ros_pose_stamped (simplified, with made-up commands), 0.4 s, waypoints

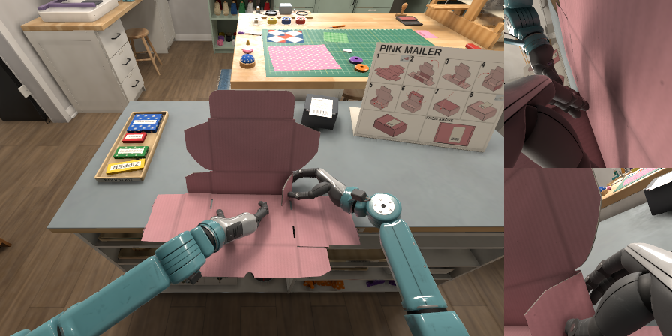R 530 -108 838, 2 94 -34, 100 -2 0, 30, tips 15 24 125, 21 69 126, 4 68 126. L 470 29 814, 82 5 -56, -10 99 -5, 96, tips 14 9 124, 21 -102 125, 4 -102 125. Base. Head 0 48. Camera 158 0 1331, 67 0 -74, 0 -100 0
right_pose: {position: {x: 0.5301, y: -0.1084, z: 0.8378}, orientation: {x: -0.586, y: -0.572, z: -0.409, w: 0.402}}
right_gripper: {position: 0.0298}
right_thumb: {thumb_x: 0.0147, thumb_y: 0.0240, thumb_z: 0.1245}
right_index: {index_x: 0.0209, index_y: 0.0694, index_z: 0.1255}
right_middle: {middle_x: 0.0043, middle_y: 0.0683, middle_z: 0.1255}
left_pose: {position: {x: 0.4696, y: 0.0294, z: 0.8143}, orientation: {x: -0.055, y: 0.882, z: -0.001, w: 0.467}}
left_gripper: {position: 0.0960}
left_thumb: {thumb_x: 0.0138, thumb_y: 0.0090, thumb_z: 0.1237}
left_index: {index_x: 0.0212, index_y: -0.1022, index_z: 0.1254}
left_middle: {middle_x: 0.0037, middle_y: -0.1020, middle_z: 0.1254}
base: {forward: 0.0000, left: 0.0000, turn_left: 0.000}
head: {pan: 0.000, tilt: 0.839}

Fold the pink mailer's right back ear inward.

right_pose: {position: {x: 0.5249, y: -0.1010, z: 0.8373}, orientation: {x: -0.586, y: -0.572, z: -0.409, w: 0.403}}
right_gripper: {position: 0.0107}
right_thumb: {thumb_x: 0.0156, thumb_y: 0.0299, thumb_z: 0.1234}
right_index: {index_x: 0.0209, index_y: 0.0636, index_z: 0.1246}
right_middle: {middle_x: 0.0043, middle_y: 0.0661, middle_z: 0.1250}
left_pose: {position: {x: 0.4692, y: 0.0294, z: 0.8086}, orientation: {x: -0.055, y: 0.885, z: 0.000, w: 0.463}}
left_gripper: {position: 0.0958}
left_thumb: {thumb_x: 0.0221, thumb_y: 0.0082, thumb_z: 0.1244}
left_index: {index_x: 0.0243, index_y: -0.1031, index_z: 0.1254}
left_middle: {middle_x: 0.0037, middle_y: -0.1023, middle_z: 0.1253}
base: {forward: 0.0000, left: -0.0001, turn_left: 0.000}
